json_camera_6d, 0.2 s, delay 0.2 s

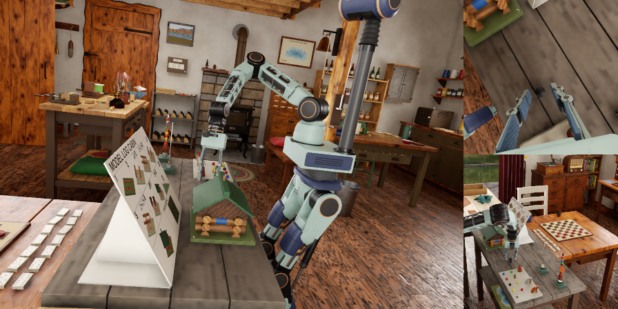R -97 92 1316, -17 98 -4, -98 -16 11, 50. Base. Camera 457, 14 -96 -23
{"arm": {"position": [-0.097, 0.092, 1.316], "rotation": [-0.101, -0.060, -0.993, -0.981, -0.162, 0.110], "gripper": 0.050}, "base": [0.000, 0.000, 0.000]}

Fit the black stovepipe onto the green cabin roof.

{"arm": {"position": [-0.100, 0.108, 1.316], "rotation": [-0.101, -0.061, -0.993, -0.980, -0.165, 0.110], "gripper": 0.050}, "base": [0.000, 0.000, 0.000]}
